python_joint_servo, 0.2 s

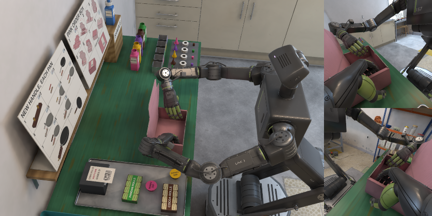R joints 66 25 -53 61 109 -101 -55, 482 -113 856, -41 9 -91, -11 98 15, 51, tips 15 14 124, 21 80 125, 4 79 125, -13 80 122, -28 82 110. L joints 66 21 -53 52 108 -104 -61, 486 115 840, -45 -8 -89, 16 97 -17, 52, tips 15 -13 124, 21 -81 125, 4 -80 125, -13 -79 121, -28 -82 110. Torso joints 324. Base. Camera 452 1118 2160, 7 -69 -72, -99 -12 2
right.servo_j([1.148, 0.439, -0.920, 1.059, 1.905, -1.754, -0.955])
right.gripper.move(0.051)
right.move_thumb(0.015, 0.014, 0.124)
right.move_index(0.021, 0.080, 0.125)
right.move_middle(0.004, 0.079, 0.125)
right.move_ring(-0.013, 0.080, 0.122)
right.move_little(-0.028, 0.082, 0.110)
left.servo_j([1.155, 0.373, -0.925, 0.904, 1.890, -1.823, -1.068])
left.gripper.move(0.052)
left.move_thumb(0.015, -0.013, 0.124)
left.move_index(0.021, -0.081, 0.125)
left.move_middle(0.004, -0.080, 0.125)
left.move_ring(-0.013, -0.079, 0.121)
left.move_little(-0.028, -0.082, 0.110)
torso.move(0.324)
base.move(0.000, 0.000, 0.000)

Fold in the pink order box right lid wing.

right.servo_j([1.142, 0.538, -0.865, 1.265, 1.881, -1.643, -0.824])
right.gripper.move(0.052)
right.move_thumb(0.015, 0.013, 0.124)
right.move_middle(0.004, 0.080, 0.125)
right.move_ring(-0.013, 0.081, 0.121)
right.move_little(-0.028, 0.083, 0.110)
left.servo_j([1.140, 0.430, -0.892, 1.034, 1.891, -1.759, -0.982])
left.gripper.move(0.053)
left.move_index(0.021, -0.081, 0.126)
left.move_middle(0.004, -0.080, 0.126)
left.move_ring(-0.013, -0.081, 0.121)
left.move_little(-0.028, -0.083, 0.109)
